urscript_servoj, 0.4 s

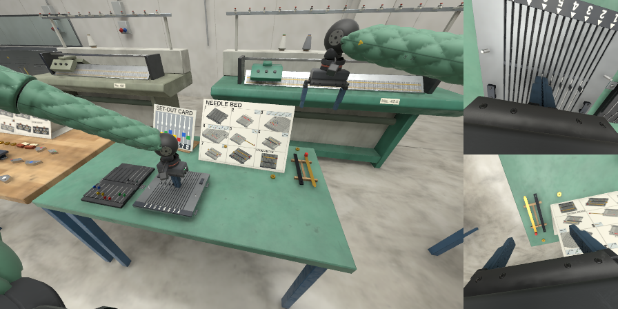R joints 108 41 -92 95 -76 99 -125, 804 -184 369, 0 0 -100, 0 100 0, 110. L joints -46 125 23 129 92 -53 59, 579 351 54, 0 0 -100, 1 100 0, 1. Torso joints 665. Base. Head 12 37. Camera 149 19 589, 78 16 -60, 20 -98 0
servoj([1.8893, 0.7156, -1.6033, 1.6656, -1.3201, 1.7195, -2.1767]) # right
rq_move(0) # right
servoj([-0.8051, 2.1898, 0.3985, 2.2456, 1.6059, -0.9204, 1.0231]) # left
rq_move(253) # left
set_torso([0.665])
set_base([0.000, 0.000, 0.0000])
set_head([0.2018, 0.6390])

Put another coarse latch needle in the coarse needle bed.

servoj([-0.8060, 2.1967, 0.3992, 2.2451, 1.6074, -0.9243, 1.0270]) # left
rq_move(228) # left
